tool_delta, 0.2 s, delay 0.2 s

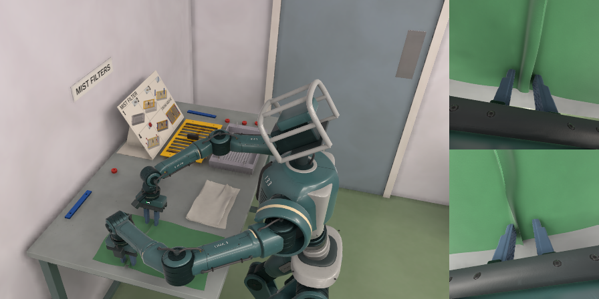R -261 1156 1163, -4 99 -11, -95 0 30, 28. L -315 1156 969, 3 99 11, 95 0 -30, 30. Base. Camera 1171, 1 57 82, 100 -2 0

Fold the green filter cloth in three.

R499498504500500500484 L500502504499500500482 B500500500
